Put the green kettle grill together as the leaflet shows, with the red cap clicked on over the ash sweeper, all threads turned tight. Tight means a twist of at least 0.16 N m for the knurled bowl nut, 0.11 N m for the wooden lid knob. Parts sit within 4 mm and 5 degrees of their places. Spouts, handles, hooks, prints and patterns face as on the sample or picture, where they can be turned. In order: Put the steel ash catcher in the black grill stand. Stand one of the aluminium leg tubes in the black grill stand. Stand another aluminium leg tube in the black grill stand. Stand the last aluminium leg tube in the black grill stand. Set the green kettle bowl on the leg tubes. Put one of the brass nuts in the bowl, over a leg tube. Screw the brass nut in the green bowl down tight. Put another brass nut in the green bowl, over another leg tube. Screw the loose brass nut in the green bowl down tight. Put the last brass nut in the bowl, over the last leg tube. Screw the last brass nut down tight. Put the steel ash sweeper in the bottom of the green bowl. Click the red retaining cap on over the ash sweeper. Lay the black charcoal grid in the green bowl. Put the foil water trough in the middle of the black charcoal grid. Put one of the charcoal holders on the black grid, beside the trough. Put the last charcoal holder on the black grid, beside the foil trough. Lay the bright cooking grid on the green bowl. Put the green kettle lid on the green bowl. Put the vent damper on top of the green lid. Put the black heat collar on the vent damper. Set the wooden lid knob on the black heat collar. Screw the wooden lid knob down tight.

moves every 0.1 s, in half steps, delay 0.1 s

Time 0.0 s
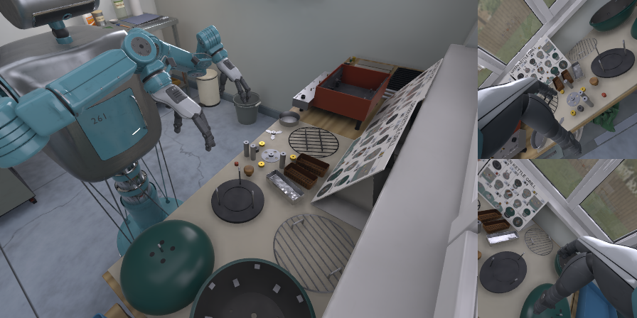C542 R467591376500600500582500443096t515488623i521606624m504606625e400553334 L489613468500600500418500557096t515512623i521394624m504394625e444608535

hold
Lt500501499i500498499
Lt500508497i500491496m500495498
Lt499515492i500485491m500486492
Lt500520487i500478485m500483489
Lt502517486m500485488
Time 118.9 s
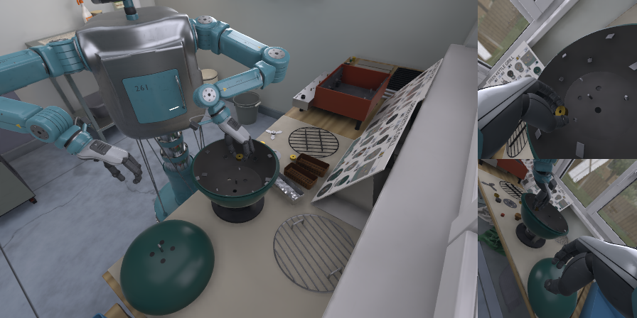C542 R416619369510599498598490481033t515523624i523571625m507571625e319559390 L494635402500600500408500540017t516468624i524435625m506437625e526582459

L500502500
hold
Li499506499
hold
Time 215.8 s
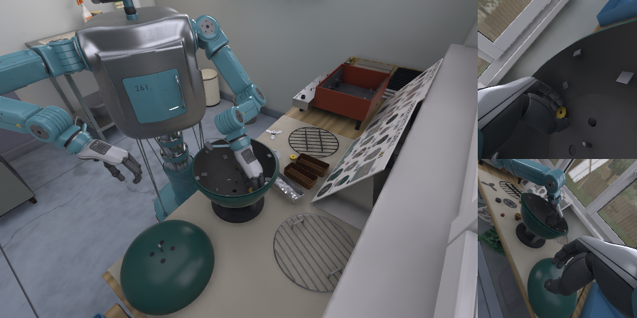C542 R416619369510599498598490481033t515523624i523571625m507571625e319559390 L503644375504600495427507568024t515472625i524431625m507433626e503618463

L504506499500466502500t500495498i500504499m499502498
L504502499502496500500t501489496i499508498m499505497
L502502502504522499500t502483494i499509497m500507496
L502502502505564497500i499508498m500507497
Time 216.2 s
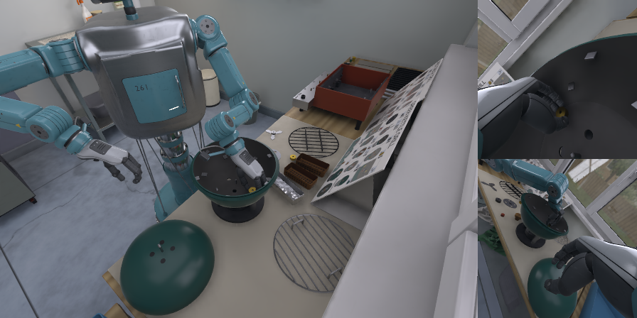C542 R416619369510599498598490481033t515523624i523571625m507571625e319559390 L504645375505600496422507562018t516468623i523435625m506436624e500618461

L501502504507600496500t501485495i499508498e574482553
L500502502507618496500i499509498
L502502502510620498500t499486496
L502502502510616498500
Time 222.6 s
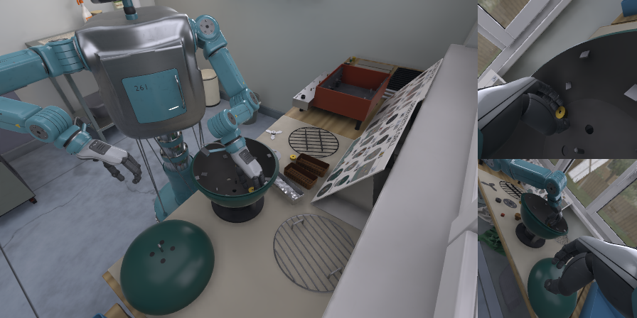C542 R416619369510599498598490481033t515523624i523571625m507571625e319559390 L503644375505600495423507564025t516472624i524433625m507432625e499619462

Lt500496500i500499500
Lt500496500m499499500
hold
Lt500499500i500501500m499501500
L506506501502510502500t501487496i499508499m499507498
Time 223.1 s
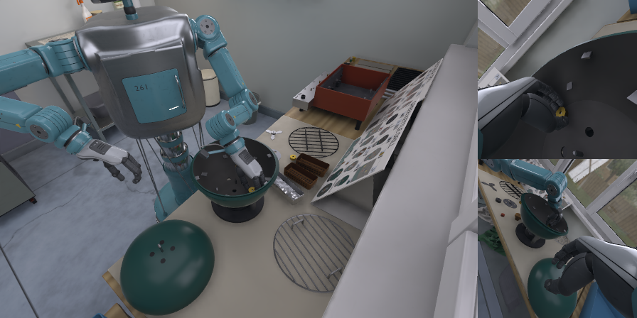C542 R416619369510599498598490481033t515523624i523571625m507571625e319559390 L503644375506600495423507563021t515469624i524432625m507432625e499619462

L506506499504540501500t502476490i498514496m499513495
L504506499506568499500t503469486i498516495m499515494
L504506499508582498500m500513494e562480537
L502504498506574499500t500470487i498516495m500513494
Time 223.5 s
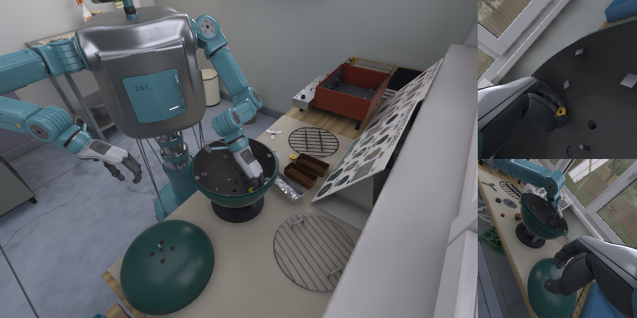C542 R416619369510599498598490481033t515523624i523571625m507571625e319559390 L504645376506600495447507584015t519466623i524436625m505437624e507618468

L499504496504546499500t496471487
Lm500512495
L500504498
Lt492471487i498514495
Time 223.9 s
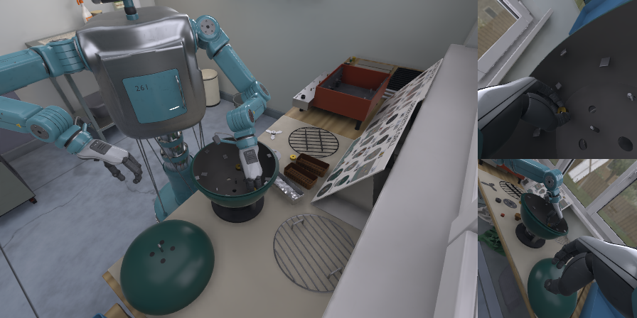C542 R416619369510599498598490481033t515523624i523571625m507571625e319559389 L504645376506600496471506595013t523466623i524437625m505437624e511616470

Lt497474489i498513495m500511496
L498504500500498502500t496488496i499506498m500505498
L498502500500494502500t501500500i500499500m501500500
L496502501502494500500t500501500m500499500
Lt500502500i500499500m500499500
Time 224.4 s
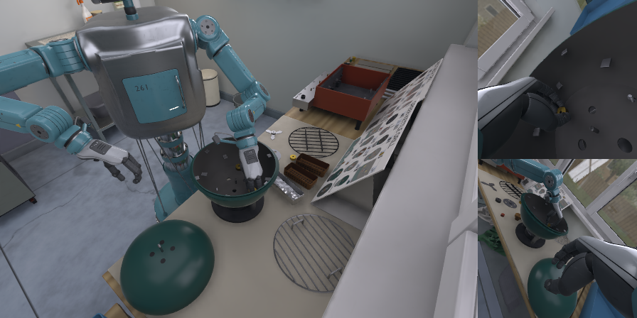C542 R416619369510599498598490481033t515523624i523571625m507571625e319559390 L504645376505600496467506594016t523467624i524435625m505436624e511616469

Lt499502500i500499500m500499500
Lt500504500i500497500m500497500
Lt496507501i500494500m501494500
Lt495507501i500496500m501493500
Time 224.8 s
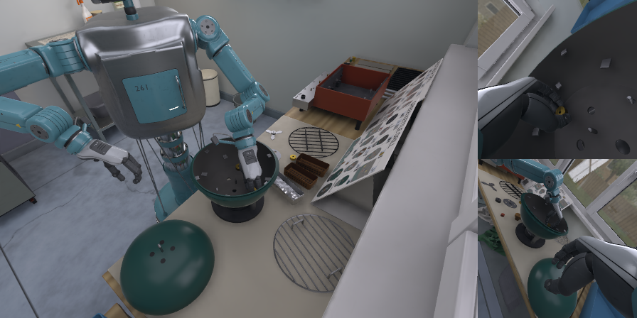C542 R416619369510599498598490481033t515523624i523571625m507571625e319559390 L503645376505600496467505594022t522470624i524433625m505433625e510616469

Lt494505500i500498500m502493500
L502498500t496503500m502493501
L504492499
L504480501t499504500i500498500m501491501
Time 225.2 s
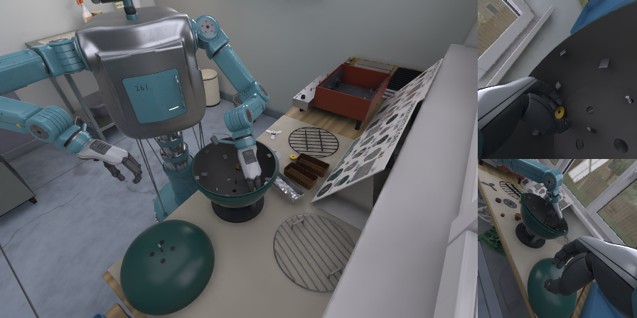C542 R416619369510599498598490481033t515523624i523571625m507571625e319559390 L503645376505600496467505594032t517476624i524429625m507429624e510616469

L506458509500504500500m500492501
L511440522500512502500t499503500i500498500
L519426539500520502500m499503500
L530418551502526502500m499506500
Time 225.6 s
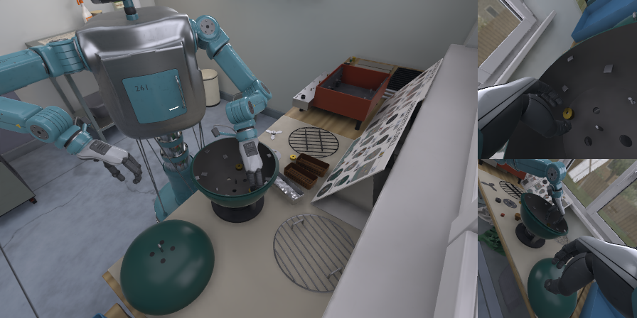C542 R416619368510599498598490481033t515523624i523571625m507571625e319559390 L504637378505600496471505595040t516479624i524427625m508420626e513614470

L538418561502534502500m499506500
L548428567502538502500
L558446575502542502500
L563466580502546502500m500501500
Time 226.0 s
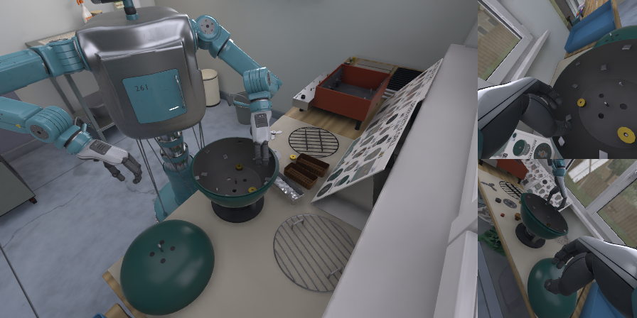C542 R416619369510599498598490481033t515523624i523571625m507571625e319559390 L513619392503600496496504600038t515480624i524427625m506426626e527604482

L568490581502550502500
L567516579504550501500
L564540576504548501500
L560558573502548502500
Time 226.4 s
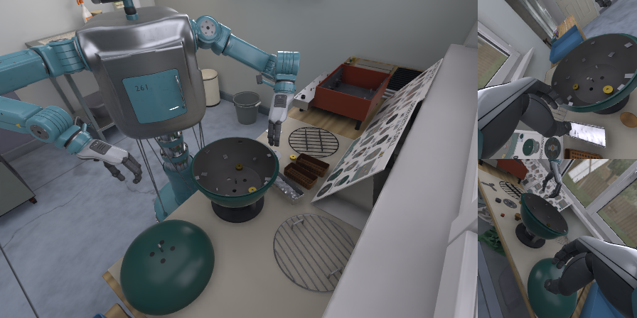C542 R416619369510599498598490481033t515523624i523571625m507571625e319559390 L526618407502600497527502596038t515480624i524427625m506427625e533599496

L553570570502546502500
L548576567504542499500
L545578564504540499500
L542578560502538500500
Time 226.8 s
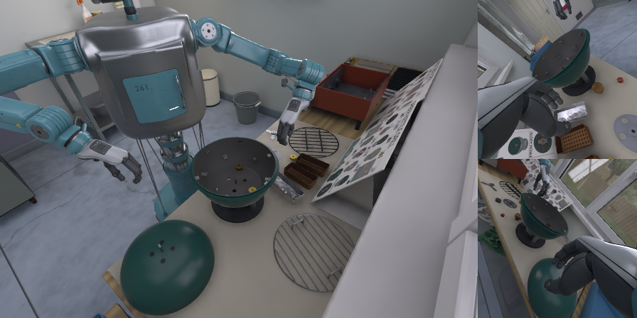C542 R416619369510599498598490481033t515523624i523571625m507571625e319559390 L537631421500600498557501582038t515480624i524427625m506427625e533598507

L539574553502534500500
L533570546502528498500
L525560537502522498500
L519548529502516500500
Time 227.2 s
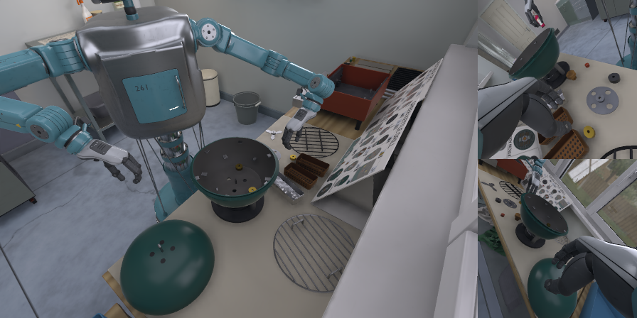C542 R416619369510599498598490481033t515523624i523571625m507571625e319559390 L545647433500600499575501566038t515480624i524427625m506427625e532600508

L512532518502510500500
L506518509502506498500
L503506503
hold
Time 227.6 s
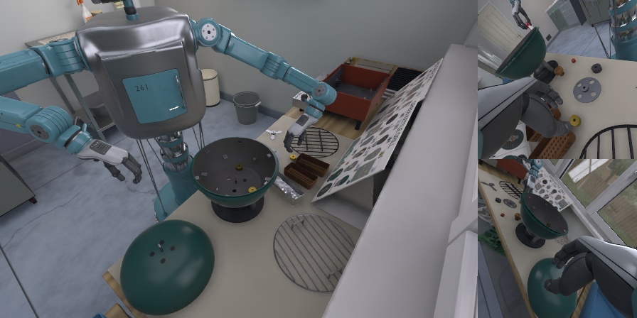C542 R416619369510599498598490481033t515523624i523571625m507571625e319559390 L548654437500600500580500559038t515480624i524427625m506427625e531601507

hold
L500500500
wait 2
L500510500
L500522500
L500538500
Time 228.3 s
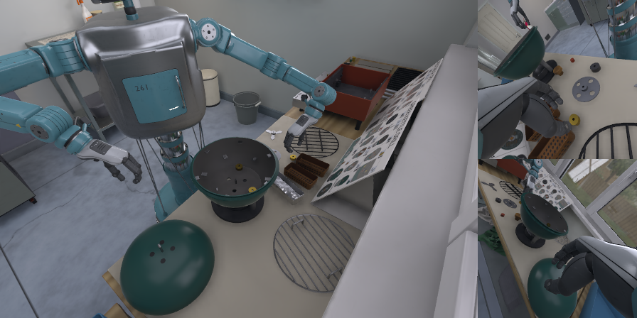C542 R416619369510599498598490481033t515523624i523571625m507571625e319559390 L548656437501600500580499560038t515480624i524427625m506427625e531602507

L500550500
L500550498500498502500
L500544498
L500528500
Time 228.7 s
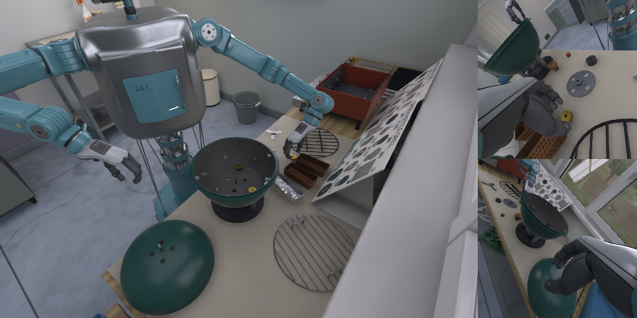C542 R416619369510599498598490481033t515523624i523571625m507571625e319559390 L548665437500600500580500560038t515480624i524427625m506427625e529606504

L500516500
hold
L500502500
hold
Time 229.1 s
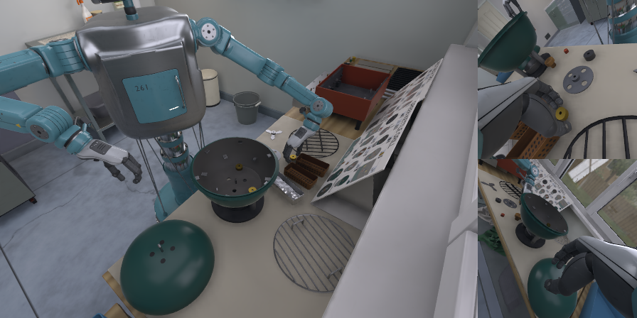C542 R416619369510599498598490481033t515523624i523571625m507571625e319559390 L548668437500600500580500560038t515480624i524427625m506427625e528607503

Lt500495500i500505500m500505500
hold
Li500505500m500505500
Lt500496500i500505500m500506500
Lt500496500i500505500m500505500
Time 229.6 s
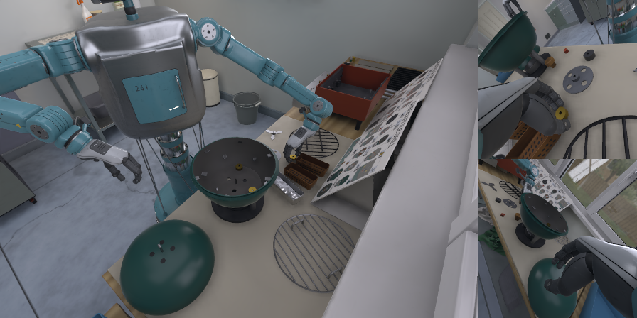C542 R416619369510599498598490481033t515523624i523571625m507571625e319559390 L548668437500600500580500560028t515475624i524432625m506432626e528607503

Lt500496500i500505500m500506500
Lt500496500i500505500m500506500
Lt499500500i500505500m500501500
Li500505500
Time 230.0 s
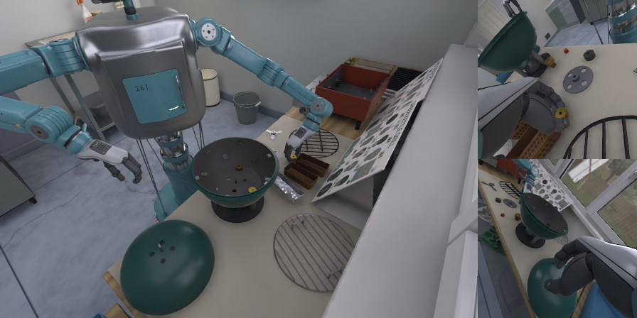C542 R416619369510599498598490481033t515523624i523571625m507571625e319559390 L548668437500600500580500560020t515473625i524438626m506438626e528607503

Lt500495499i499502500m500504499
Lt502486496i499504498m500508497
Lt502483496i499505498m500509497
hold
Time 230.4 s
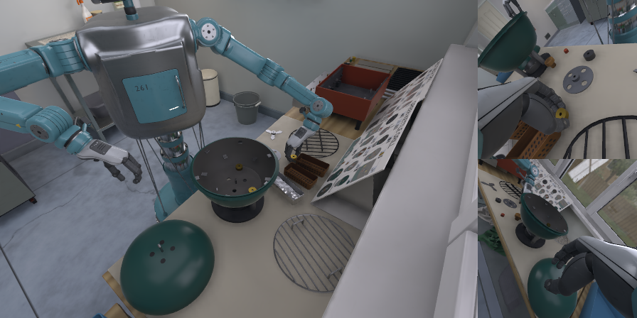C542 R416619369510599498598490481033t515523624i523571625m507571625e319559390 L548668437500600500580500560018t515472624i524440625m507438626e528607503

Li499506498
Lt501484496i499507498
Lm499509496
Lt501484495
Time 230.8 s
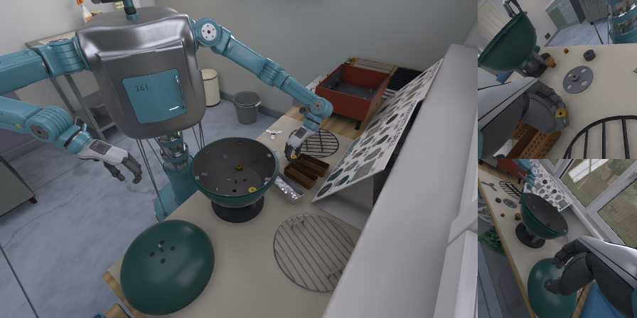C542 R416619369510599498598490481033t515523624i523571625m507571625e319559390 L548668437500600500580500560017t515471625i524440625m507438626e528607503

Lt501483495m499510496
L500494500i498507497
L498482498
L489462496498494500500t502482494
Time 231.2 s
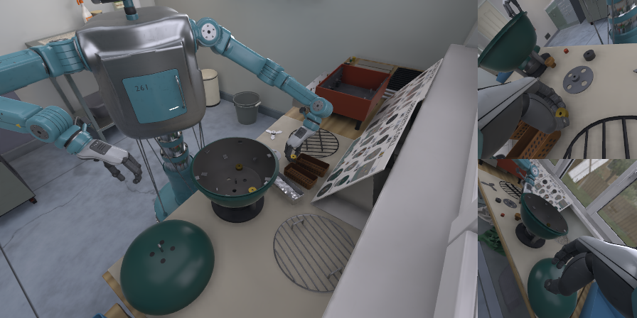C542 R416619369510599498598490481033t515523624i523571625m507571625e319559390 L548668437500600501580500560017t515471625i524440625m507438626e529606504

L478444493498488500500
L465424483500480500500i499508498
L455412475500472500500
L448406469500466500500t501480494i498509497m499512495
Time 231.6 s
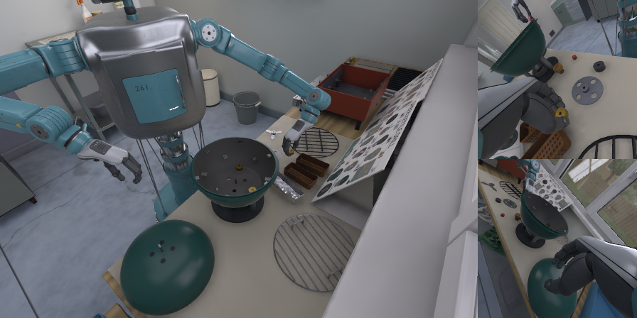C542 R416619369510599498598490481033t515523624i523571625m507571625e319559390 L543655435500600500573500568016t516471624i524440625m507438626e530602512

L444406463500462500500
L446408459500458502500
L444410460498456502500
L443412458498454502500
